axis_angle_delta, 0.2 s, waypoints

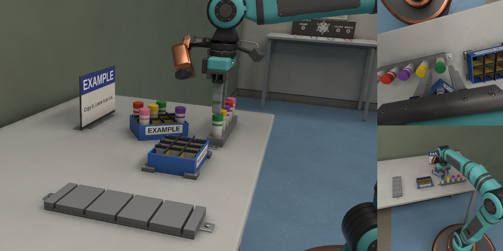R 483 -12 98, 0 0 -100, 19 98 0, 38. Camera 492 958 342, 6 -95 -29, -100 -8 6

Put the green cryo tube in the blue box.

position: -0.1 0.0 -0.4; rotation: -1.00 -0.08 -0.04 0.1
